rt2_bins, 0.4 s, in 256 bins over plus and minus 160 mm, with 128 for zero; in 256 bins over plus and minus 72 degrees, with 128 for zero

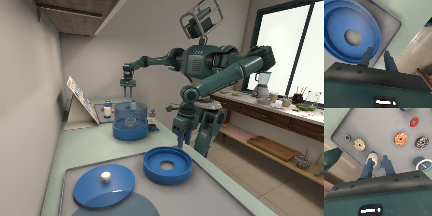R 399 -348 141, 0 1 -100, 81 -58 -1, 30. L 476 341 85, 0 0 -100, -100 -8 0, 36. Base. Camera 920 743 407, -59 -75 -28, -79 60 6

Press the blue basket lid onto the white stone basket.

0 102 67 106 128 128 128 185 128 128 128 128 128 128 171 128 128 128
